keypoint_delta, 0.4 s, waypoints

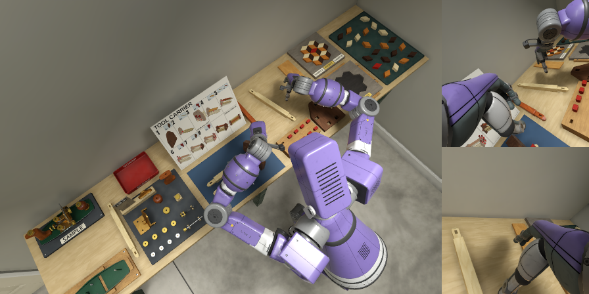R 240 1234 785, -13 99 0, 8 1 100, 91, tips 15 -7 125, 24 99 127, 6 101 125, -10 41 66. L 94 1126 492, 13 98 16, 12 14 -98, 30, tips 15 -24 124, 24 -69 125, 6 -70 125, -10 -40 67. Base. Camera 1349, -7 93 36, 100 8 0

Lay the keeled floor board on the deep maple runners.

R499500500t500500500i500502499m500500500r500500499 L499500500t500500500i500500500m500500500r500500500 B508462517
